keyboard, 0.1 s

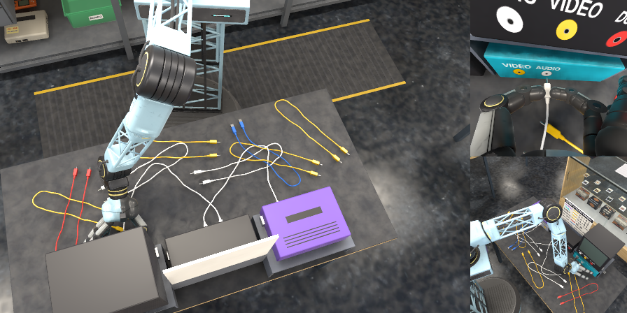R -286 1340 265, 9 63 -77, -96 -15 -23, 6, tips 0 -18 158, 30 125 156, 0 12 159, -30 126 156. Base. Camera 1374, 5 91 41, 100 -6 0

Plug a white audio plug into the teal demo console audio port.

> d1 f1 s2 x6
